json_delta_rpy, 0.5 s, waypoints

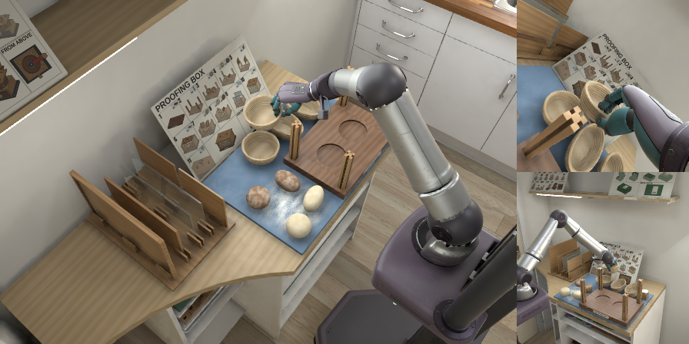R 655 -105 176, 29 6 -95, 82 50 28, 1, tips 15 39 124, 24 55 125, 6 56 126, -10 43 56, -22 42 51. Base. Camera 37 675 1283, 39 -42 -82, -74 -67 -1

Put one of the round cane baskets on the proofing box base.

{"arm": {"position": {"x": -82.0, "y": -100.9, "z": -28.0}, "rotation": {"roll": 5.5, "pitch": -1.2, "yaw": 6.4}, "grip": 0.00, "thumb": {"thumb_x": 2.1, "thumb_y": 15.7, "thumb_z": -5.4}, "index": {"index_x": -1.6, "index_y": -8.7, "index_z": -3.6}, "middle": {"middle_x": -0.6, "middle_y": -8.8, "middle_z": -4.2}, "ring": {"ring_x": -0.1, "ring_y": 0.2, "ring_z": -0.2}, "little": {"little_x": 0.7, "little_y": 0.2, "little_z": 0.7}}, "base": {"forward": -0.1, "left": -0.1, "turn_left": 0.0}}
